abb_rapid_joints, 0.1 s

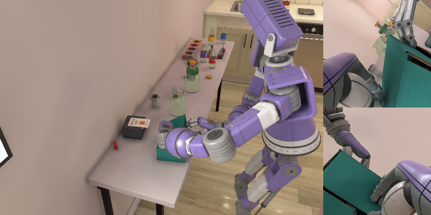R joints 19 20 -69 108 -78 -69 89, 387 10 104, 80 0 -60, 60 1 80, 18, tips 15 30 125, 21 63 125, 4 64 125, -12 64 122. L joints 83 44 -98 80 -22 33 65, 509 68 114, 29 -41 -86, 3 91 -42, 0, tips 14 -42 124, 21 -52 126, 4 -52 125, -13 -51 122. Torso joints 510. Base. Camera 309 1124 1023, 16 -81 -57, -98 -18 -2
T_ROB_R: MoveAbsJ [18.8,20.2,-68.6,108.1,-78.3,-69.2,89.0], vmax, fine, tool0;
T_ROB_R: g_MoveTo 18.2;
T_ROB_R: Set_thumb [14.7,30.2,124.5];
T_ROB_R: Set_index [21.3,62.9,125.2];
T_ROB_R: Set_middle [3.7,64.0,125.2];
T_ROB_R: Set_ring [-12.2,63.7,121.6];
T_ROB_L: MoveAbsJ [83.0,44.1,-98.4,80.3,-21.7,32.8,65.5], vmax, fine, tool0;
T_ROB_L: g_MoveTo 0.0;
T_ROB_L: Set_thumb [14.2,-42.4,124.3];
T_ROB_L: Set_index [21.0,-52.0,126.1];
T_ROB_L: Set_middle [3.8,-51.8,125.1];
T_ROB_L: Set_ring [-12.6,-50.5,121.6];
Set_torso [509.6];
Set_base [0.0,0.0,0.0];

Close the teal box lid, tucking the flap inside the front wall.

T_ROB_R: MoveAbsJ [18.7,20.1,-68.5,108.2,-78.4,-69.3,88.9], vmax, fine, tool0;
T_ROB_R: g_MoveTo 20.0;
T_ROB_R: Set_thumb [14.8,30.0,124.7];
T_ROB_R: Set_index [21.8,66.1,126.2];
T_ROB_R: Set_middle [3.7,63.7,125.3];
T_ROB_L: MoveAbsJ [83.1,44.1,-98.4,80.4,-21.8,32.7,65.5], vmax, fine, tool0;
T_ROB_L: Set_thumb [15.3,-45.9,123.3];
T_ROB_L: Set_index [21.1,-49.1,124.7];
T_ROB_L: Set_middle [3.9,-51.8,124.6];
T_ROB_L: Set_ring [-12.6,-51.3,121.6];
Set_base [-0.1,-0.1,0.0];
